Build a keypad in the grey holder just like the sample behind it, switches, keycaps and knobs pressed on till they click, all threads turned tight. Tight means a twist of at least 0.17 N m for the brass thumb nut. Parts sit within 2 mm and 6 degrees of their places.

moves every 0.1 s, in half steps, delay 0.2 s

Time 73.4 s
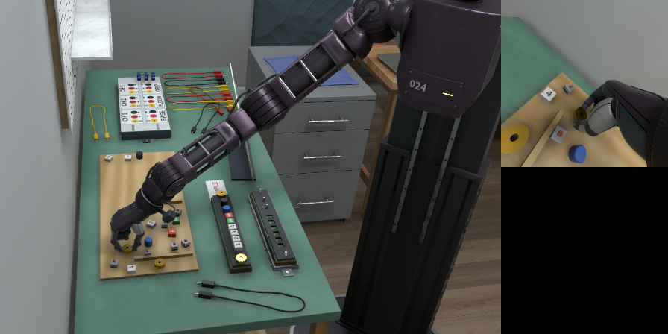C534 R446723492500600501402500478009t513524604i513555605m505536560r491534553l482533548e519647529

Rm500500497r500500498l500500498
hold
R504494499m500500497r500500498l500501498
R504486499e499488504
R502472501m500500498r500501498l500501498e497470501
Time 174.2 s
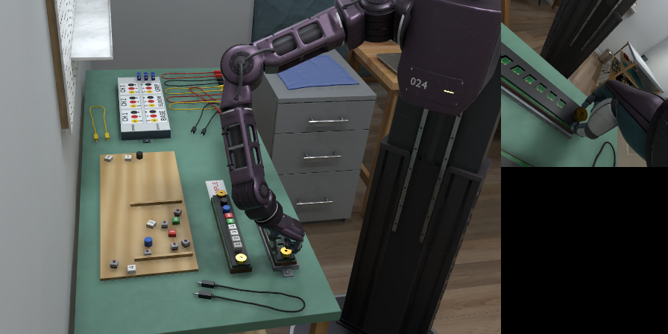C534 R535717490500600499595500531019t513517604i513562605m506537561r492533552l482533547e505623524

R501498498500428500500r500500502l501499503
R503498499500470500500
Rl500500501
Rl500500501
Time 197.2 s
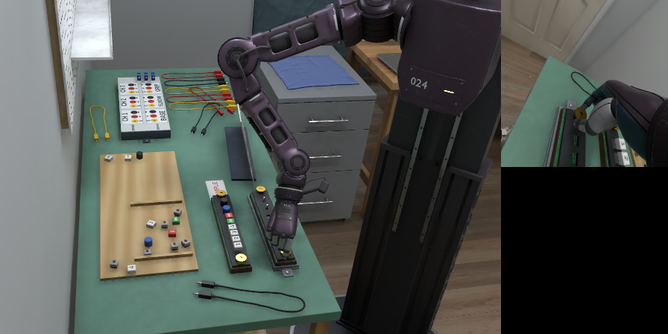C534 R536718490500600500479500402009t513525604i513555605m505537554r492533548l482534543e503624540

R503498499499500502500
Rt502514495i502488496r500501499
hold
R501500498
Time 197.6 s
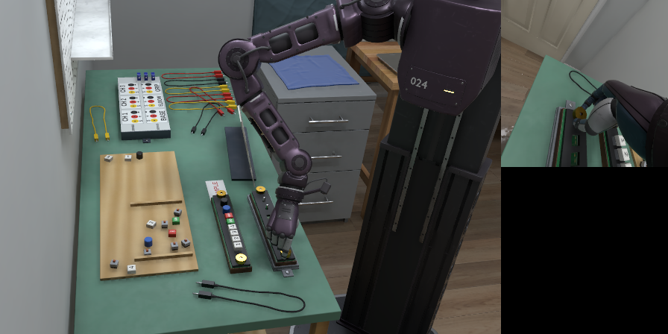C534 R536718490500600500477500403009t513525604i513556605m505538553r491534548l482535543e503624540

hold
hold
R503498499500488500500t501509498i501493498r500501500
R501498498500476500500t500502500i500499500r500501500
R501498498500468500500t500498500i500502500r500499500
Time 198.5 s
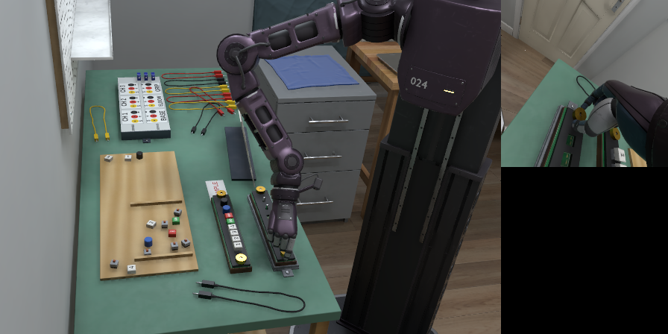C534 R536718490500600499505499400014t514521604i513558605m505538553r492535547l482535543e502622540

R499500502502380501500e501504496
R499500502502380501500t500498500i500501500m500499503r500500503l500500502
R502500501500382500500m500498506r500499503l500499502e509520459
R504500501502382501500t499498500i499502500m500498506r500499506l500498505
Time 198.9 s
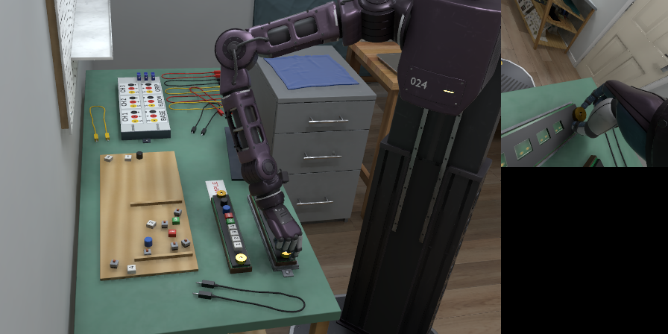C534 R536718490500600500575500433017t513519605i513559605m505538553r492535547l482535543e501619538

R503498497502380501500m500500505
R503498499502380501500m500500504e519508410
R503498499500382500500r500500502l500500502
R504498499502382501500m500500502
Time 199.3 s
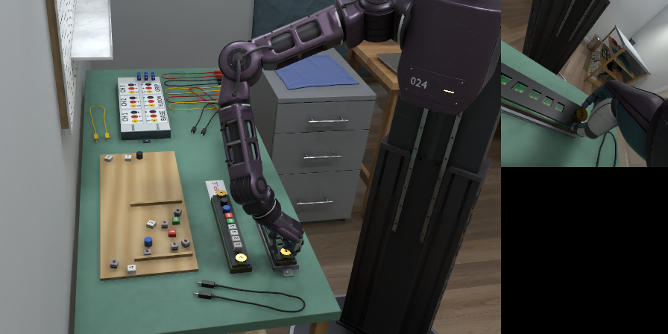C534 R535718490500600499599500511019t513517605i512561605m505536560r492533553l482533547e504622528

R504500499502388501500r500500502
R503500499502428501500l501500501
R503500499502470501500
hold
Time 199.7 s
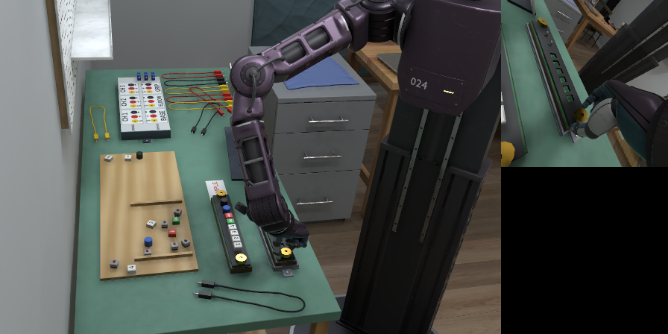C534 R535718490500600500562500578019t513517605i512562605m505536562r492533555l482533549e509623511

hold
hold
hold
hold
R506500500
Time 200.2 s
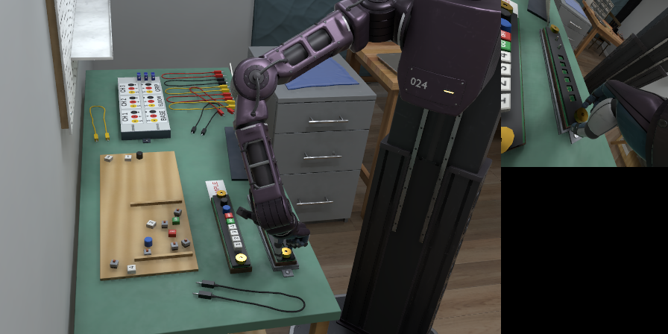C534 R535718490500600500558500582019t513517605i512562605m505536562r492533556l482533550e511624509

hold
hold
hold
R502500501500504500500t500505500i500496500
R502500501500508500500
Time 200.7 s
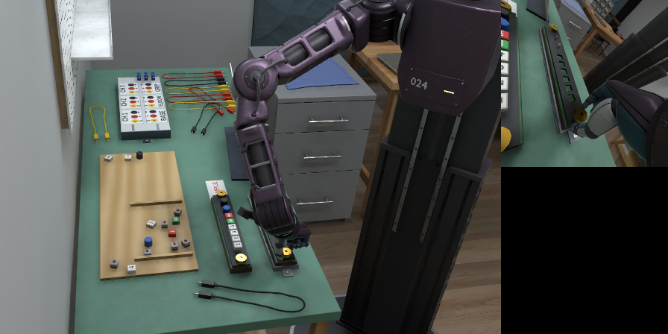C534 R536718490500600500558500582019t513517605i512562605m505536562r492533556l482533550e511624509

R502498501500514500500t500505500
R502498501500518500500t500505500i500496500
R502500501500526500500i500496500
R502500501500540500500t500499500
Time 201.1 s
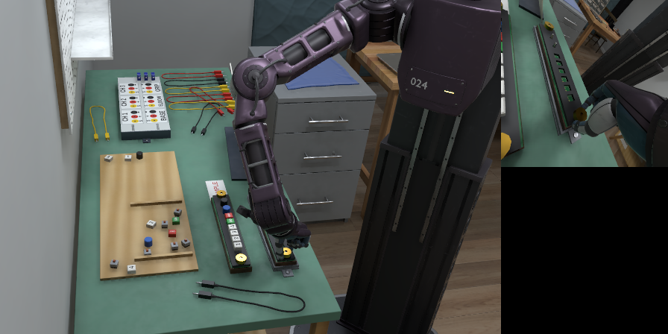C534 R536718490500600501563499577013t513522605i512558605m505536562r492533556l482533550e510624510

R502500501499570502500t500503499i500498500
R502500501497600501500t501509497i501494498m500500499r500500499l500500499e475498574
R501500503498614499500t501514496i502488496m500500497r500500497l500500498
R499498502498618499500t502515496i502486496
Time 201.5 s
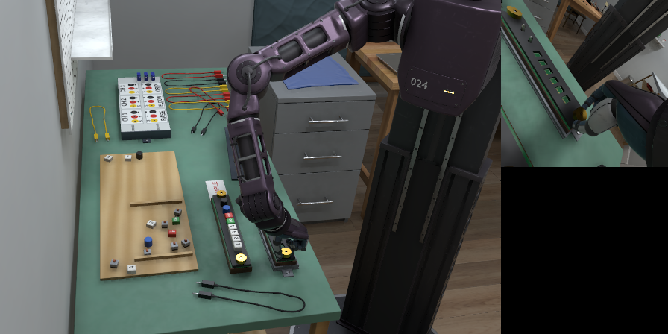C534 R536718490500600500588500548011t512523605i512556605m505536562r492533556l482533550e508624516

R500498500500620500500m500500497l501500498e484490587
R502498501500620500500t503514496m500500497r500500498l501500498
R502498501498620499500r500500498e489478553
R504498499498618499500m500500497r500500498l500500498
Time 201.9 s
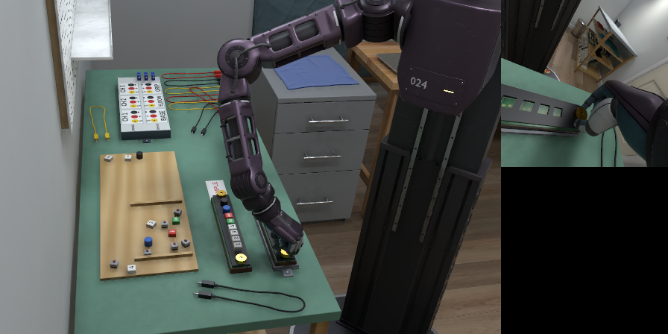C534 R536718490500600501595501468009t512525604i513556605m505536559r492533553l483533547e503623533

R503498497498618499500
R504496495498620499500m500500497r500500498l500500498e499498489
R501498498500620500500e510528516
R501498503502610501500i502490497m500501498r500500498e518546529
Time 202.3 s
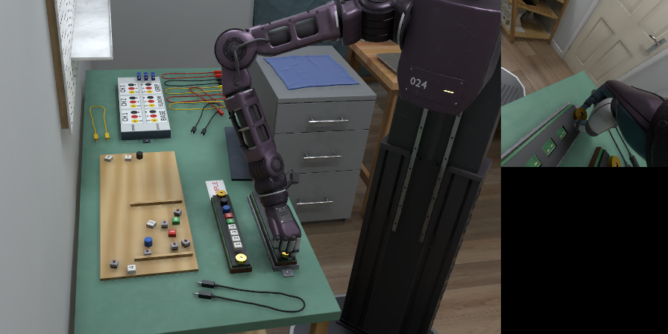C534 R536718490501600500539500408009t512524604i513554605m506536555r492533551l482533545e501618536

R501498504501572503500t504517495r500501498l500501499
hold
R503500499t503514496i501488496
hold
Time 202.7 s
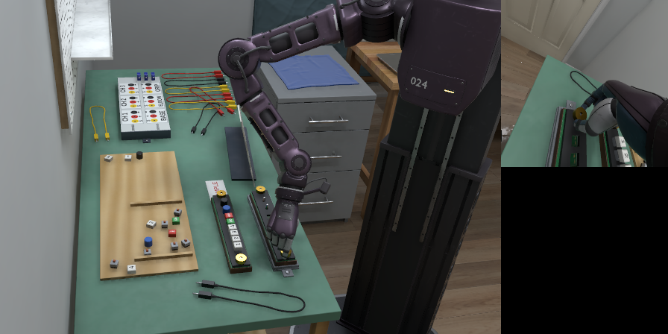C534 R536718490500600501477501403009t512524604i513555605m506537553r492534548l482533544e503624540

hold
Ri502487496r499501499l500501499
hold
R501498496
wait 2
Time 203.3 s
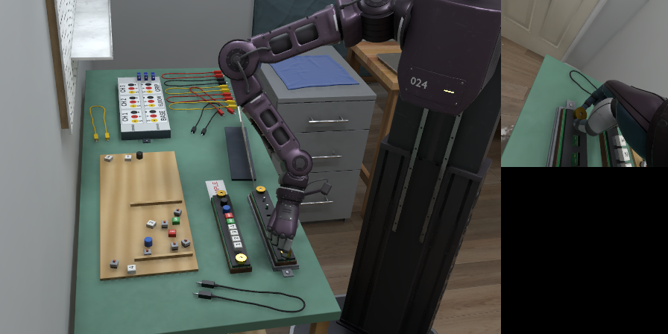C534 R536718490500600500477500403009t513524604i513555605m506537553r491535547l482535543e504624540

R501498498500490500500t501511497i501491497r500501500
R501498498500478500500t500504499i500497499
R501498498500468500500t500499500i500501500r500499500
R501498498500458500500t499497500i500504500r500499500
R501498498500430500500t499495500i500505500
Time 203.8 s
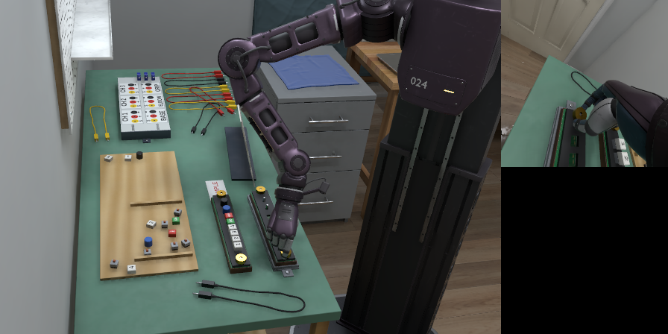C534 R536718490500600500484500401010t513523604i513555605m506537553r491535547l482535543e503623540

R503498499500400500500t499495499i500505500m500499504r500500503l500499503
R503500499500384500500t499495500m500500505r500499503
R501500503502380501500m500500505r500499506l500498505
R498502506502382501500t500499500m500500505l500499502e506518487
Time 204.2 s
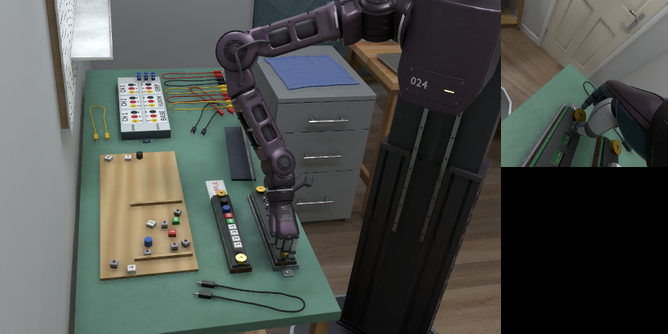C534 R536718490500600499531500405018t513518604i512560605m506537554r491534548l482535543e501619539

R499500504502382501500t500501500m500500504
R503498499501380498500m500500503r500500502l501500501
R503498499502380501500m500500502e515512416
R503500499502380501500
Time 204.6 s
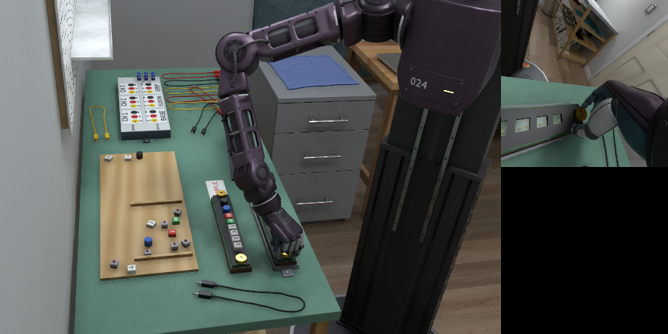C534 R536718490500600499591500459021t512516604i513561605m506537560r492533553l482533547e502621535

R503500499502382501500r500500501l500500501e525502405
R504500499502382501500l500500502
R504498499502388501500
R502498501502428501500
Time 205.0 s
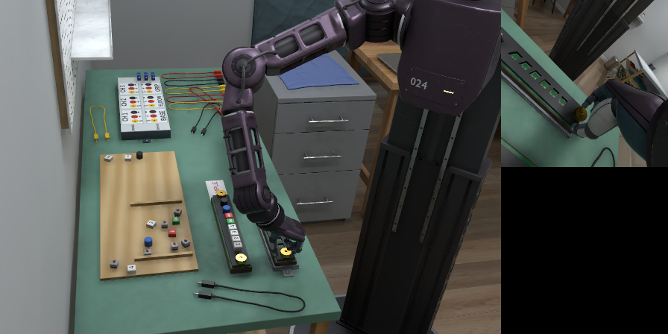C534 R536718490500600499591500541020t513517604i513561605m506537562r492533555l482533548e506623518

R502500501502470501500
hold
R504500501
hold
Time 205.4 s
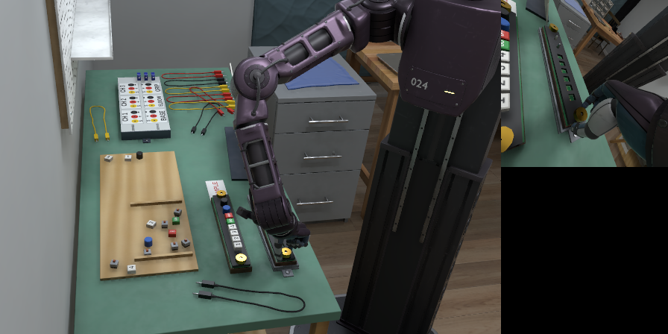C534 R535718490500600500558500581020t513517604i513561605m506537562r492533555l482533550e511623508

R503498499499502502500t500505500i500496500
R502500501500506500500
R502500501500510500500
R502500501500516500500t500504500i500496500
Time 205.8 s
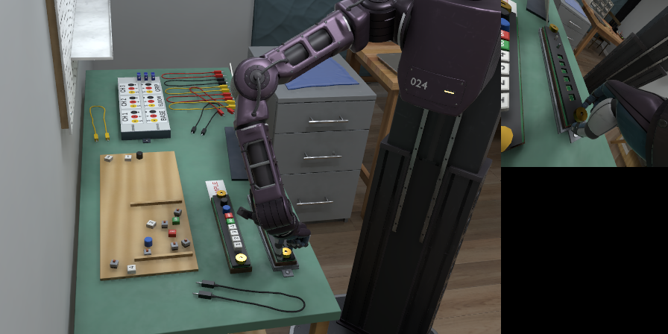C534 R536718490500600500559500581017t513519604i513560605m506537562r492533555l482533550e511623508

R503498499500522500500t500504500i500501500e494496511
R502500501500532500500t500504500
R502500501500554500500t500504500
R502500501500584500500t500500499e477500562
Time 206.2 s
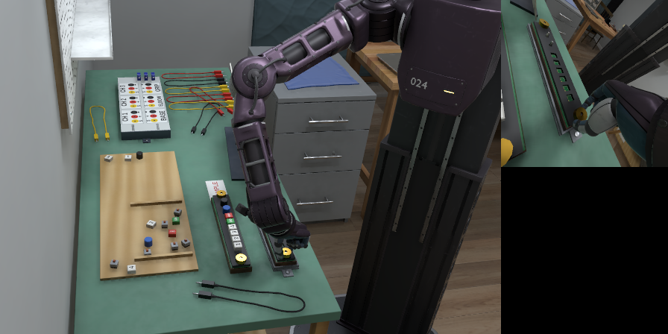C534 R536718490500600500569500573012t513523604i513558605m506537562r492533555l482533550e510623510

R501500503500608500500t501505498i501494499r500501500
R501498503498620499500t501510497i501488498m500500497r500500498l500500498e474492592
R501498503498620499500t502514496i502485496
R502498501500620500500t503514496r500500497l501500498
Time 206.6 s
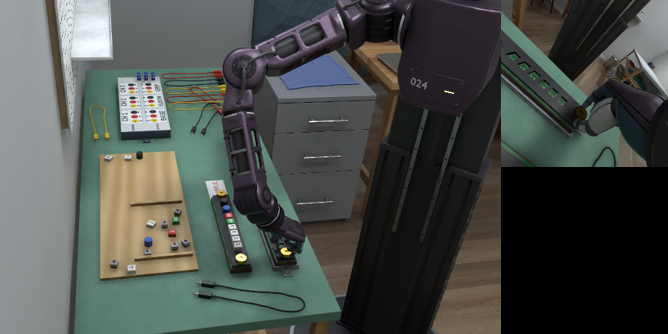C534 R536718490500600501598500520010t512525604i513558605m506537562r492534555l482533550e506623521

R504498501500620500500m500500497l501501498e489486570
R504498501498620499500t503514496r500500498
R504498499498618499500m500500497r500500498l500500498
R505496497498620499500t504515496i501489497m500500497r500500498l500500498e496490499
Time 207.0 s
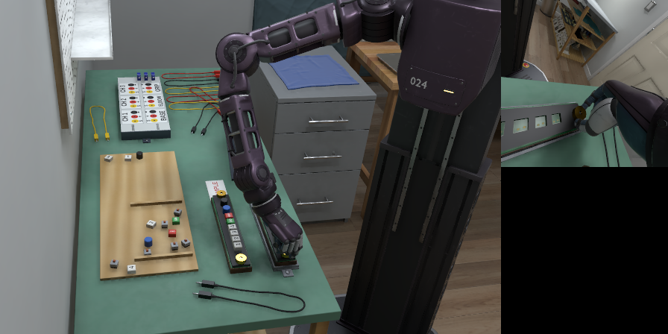C534 R535718490500600501580501440008t511526604i513556605m506537558r492534552l483533547e502621537

R505498497498620499500
R506500502500620500500i501492498m500500498r500500498l500500498
R506498502500594500500
R504498499502550501500t506516495m500501498r500501498l500501498e510524508
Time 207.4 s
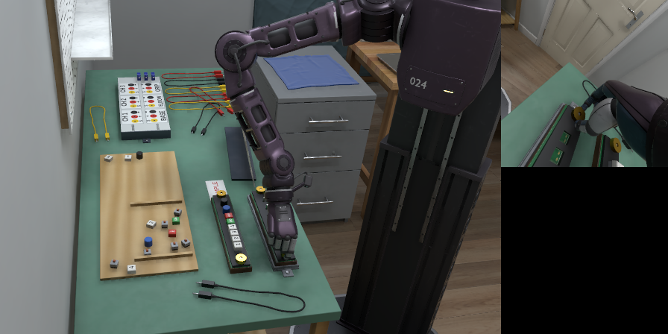C534 R535718490500600500509500400008t510524604i513554604m506537555r492533550l482534545e502619538

R505500497
hold
hold
R506498496500488500500t505512497i501492498r500501499
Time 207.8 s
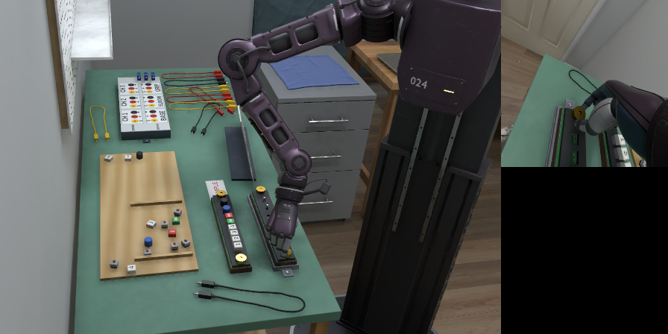C534 R535718491500600501477501403008t511525604i513555605m506538553r492534548l482535543e503624540

R506498496500476500500t501504499i500497499r500501500
R506498496498466499500t500499500i500501500r500500501
R506500496498456499500t499497500i500503500r500499501
R504500495500428500500t500496500i501505500r500499500
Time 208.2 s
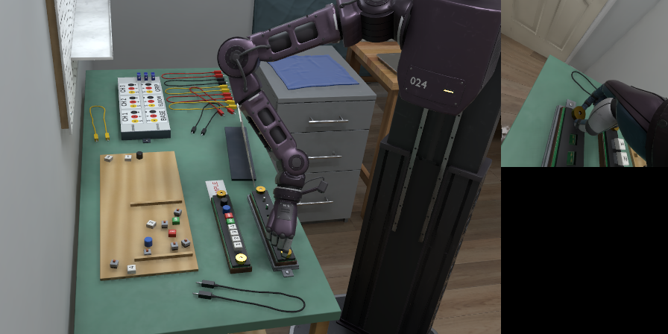C534 R535718490500600501486501401010t511524604i513555605m506538553r492535548l482535543e503623540

R503498497500400500500t501494499i500506500m500499504r500500502l500500502
R503498499500384500500t502494500i500504501m500500505r500500502l500499502
R499500502500380500500i499501501m500500505r500500505l500498505
R499500504501380503500t501499500m499500505l500499503e506520487
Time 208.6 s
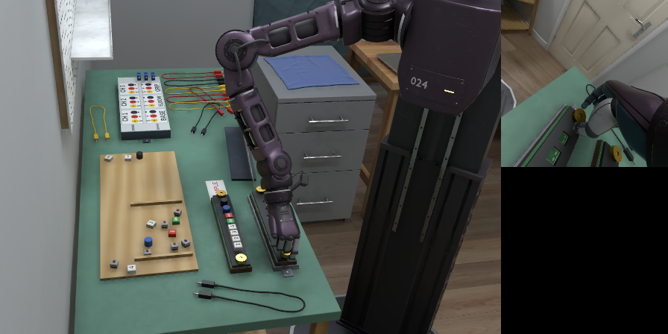C534 R536718490500600499541499409018t511519604i513561605m506537555r492534549l482535544e502619539

R499500504501380503500m499499504r500499503
R503498497500382500500t500501500m500499504r500500502l500500501e510514432
R503500497503380499500m500500502r500500502l501500503
R503498499502380501500e519508410
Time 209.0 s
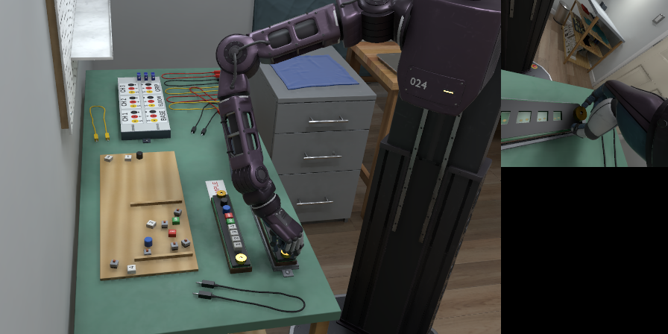C534 R536718490500600499595500469020t513516604i512561606m505536561r492534553l482533547e502622536

R503498499500380500500
R504498499500380500500e529502413
R504500499502388501500
R503500499501426503500
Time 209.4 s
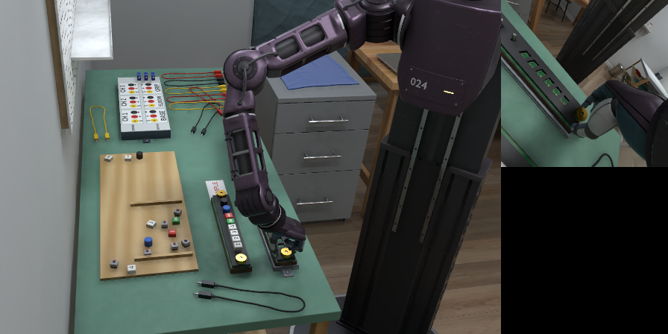C534 R536718490501600499587500550020t513517604i512561606m505536562r492534555l483533550e506624519

R503500499501470503500
hold
hold
hold
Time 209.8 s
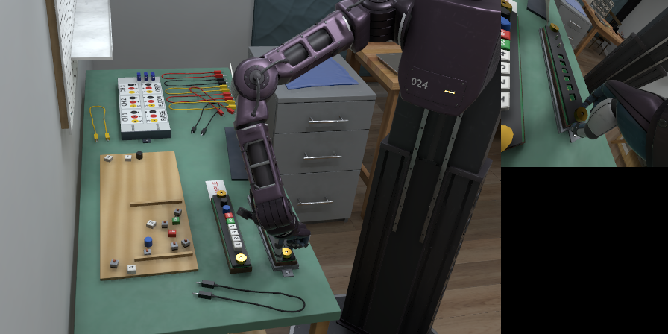C534 R536718490500600500558500582020t513517604i512561606m505536562r492534555l483533550e511624509

hold
R504500501
hold
R503500503
Re499496496
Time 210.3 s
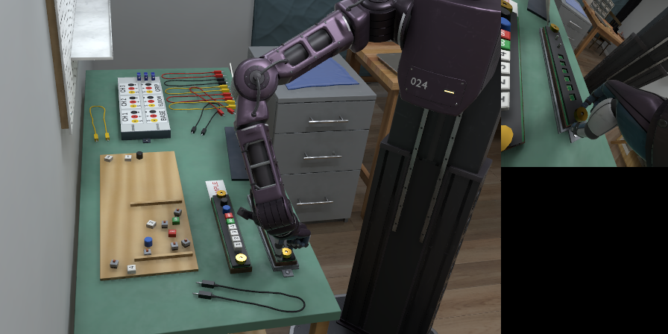C534 R536718490500600500558500582020t513517604i512561606m505536562r492534555l483533550e511624509

hold
hold
R503498499500504500500t500505500i500493500
R502498501500508500500
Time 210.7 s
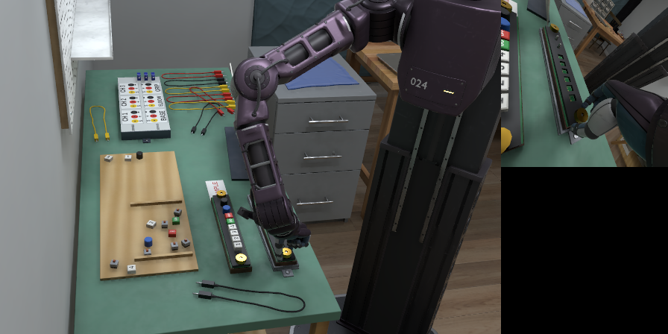C534 R536718490500600500558500582020t513517604i512561606m505536562r492534555l483533550e511623508

R502500501500514500500i500493500
R502500501500518500500t500504500i500497499
R501500498500528500500t500504500
R501500498500540500500t500499500i500496499
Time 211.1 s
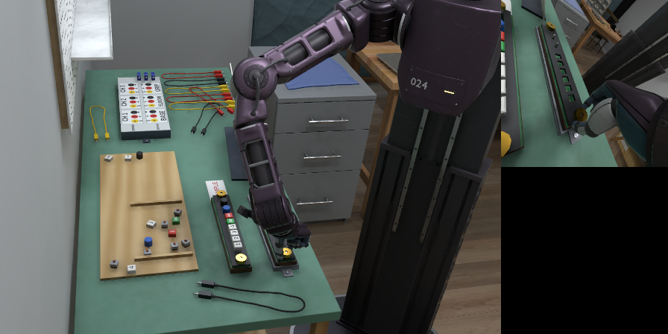C534 R536718490500600500562500578013t513521604i512557606m505537562r492534555l483533550e510623509

R503500499500570500500t500504499i501490498l500500499e482498547
R502500501498598499500t501509497i502484496m500500497r500500498l500500498
R500500500498614499500t502515496i503482495
R500498500500618500500r500500497l500500498e478494592
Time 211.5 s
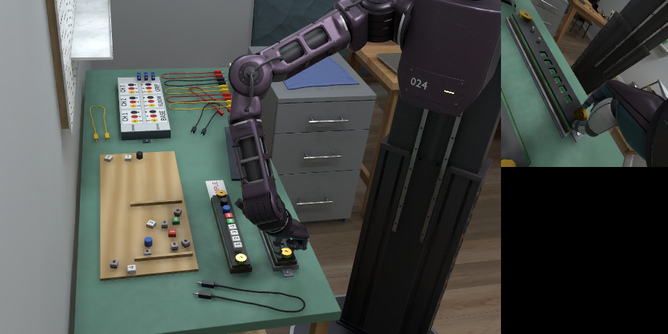C534 R536718490500600500583500556012t512521605i512556606m505537562r492534555l483533550e508624515

R500498500500620500500m500500497l500500498e482486585
R500500500500620500500r500500498
R499500502498620499500t503514496m500500497r499500498l500500498
R502498501498620499500m500500497r499500498
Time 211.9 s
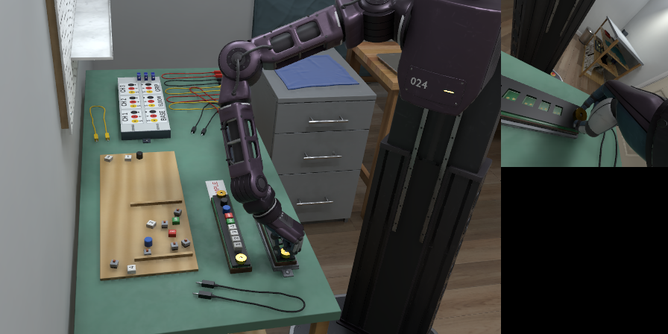C534 R536718490500600500598500479010t512523604i513554606m505537559r492534552l482533547e503623532

R503498499498620499500e491478495
R503498499498620499500m500500498r500501498l500501498
R499500502502618501500e507522504
R501498503502610501500t504516495i502487495m500501498r500501498e515540518
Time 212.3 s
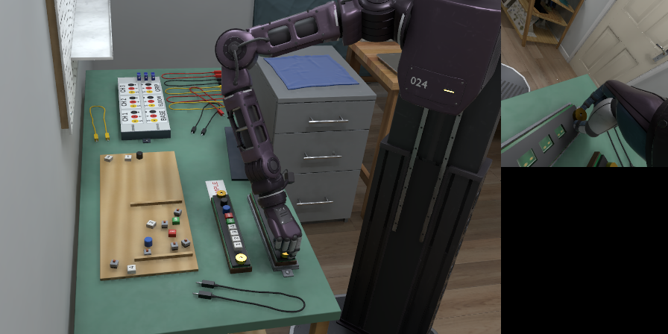C534 R536718490501600499549499413010t512522604i513552606m505537555r491534550l482533546e501619538

R503498505501574503500
Rr500501498l500501499
R502500501t503512497i501488496
Rt502507499i500491498
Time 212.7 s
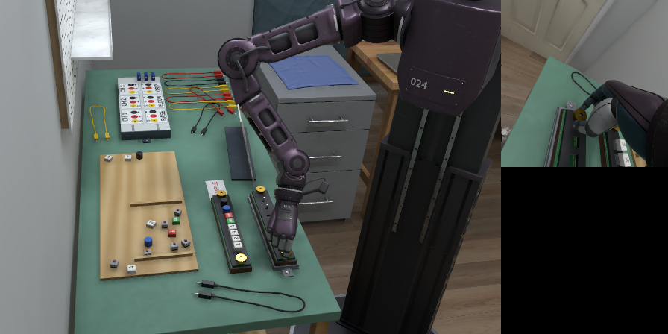C534 R536718490500600500479500402010t513523604i514553606m505538553r492535548l482534544e503624540

R503500499500500500500t502505499i500493498r500501500
R502498501500496500500t501504499i500495499
R502498501500486500500t500502500i501499500r500500501
R502498501500476500500t500499500i501501500r500499500
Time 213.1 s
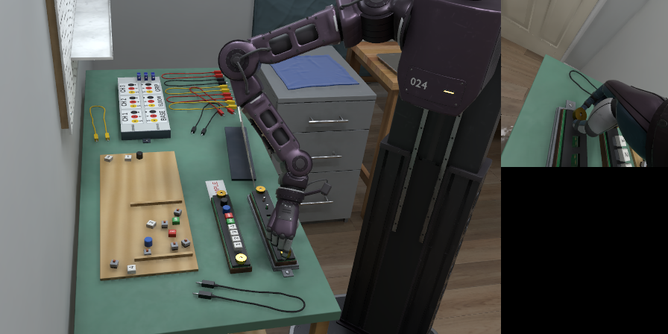C534 R536718490500600500477500403011t513522604i513554606m505538553r492536547l482535543e504625540

R502500501500468500500t500497500i501503500
R503500499500452500500t499494499i500507499m500500501l500500501
R503498497500422500500i500507499m500499504r500500503l500498502
R503498497500398500500t499497500i499505499m500500505r500499503l501497503
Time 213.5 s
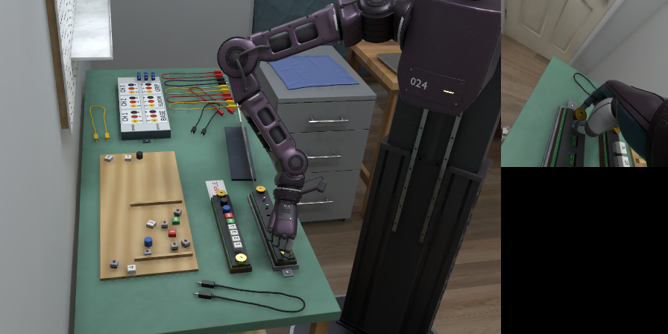C534 R536718490500600500492500400014t513521604i513556606m505538553r492535547l482535543e503623540

R500500500500384500500i500501500m500500505l500499503
R499500502502380501500m500500505r500499505l500500503e504512499
R499500504501380503500t500501500i500499500m500499504l501500502e507518479
R503498499500382500500m500499503l501499502
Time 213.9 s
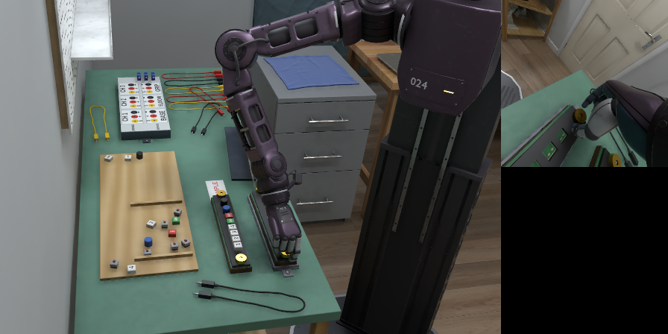C534 R536718490500600499554499416021t512516604i513563605m505537558r492534550l482533546e501619539

R503498497500380500500r500500502l501499502
R503498497502380501500m500500501e516510415
R503500499502380501500l500500501
R503500497502382501500e527502406
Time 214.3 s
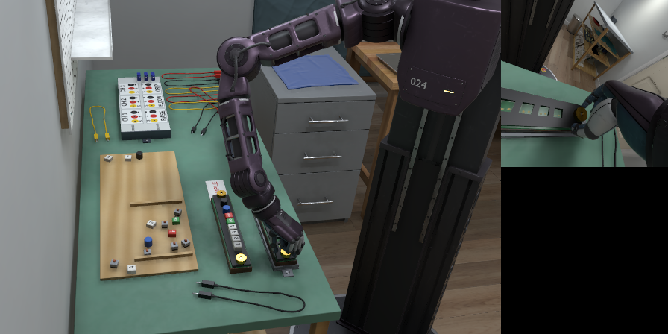C534 R536718490500600499599500483020t512517604i513562605m505536562r492534554l482532549e503623532

R503500499502382501500
R503498497502394501500
R503498497502436501500e520498454
hold
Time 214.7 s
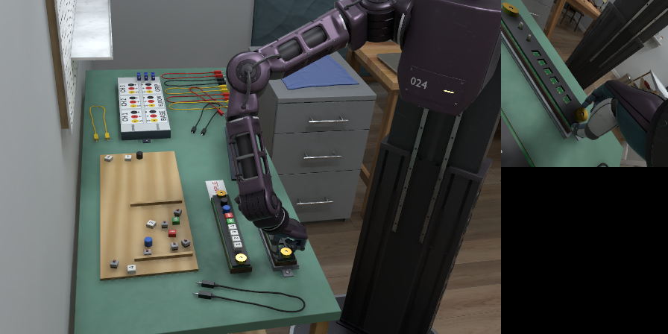C534 R536718490500600500578500562020t512517604i513562605m505536562r492534555l482532550e508623514

hold
R504500501
Rt500502500i500499500
R504500499500502500500t500504500i500496500
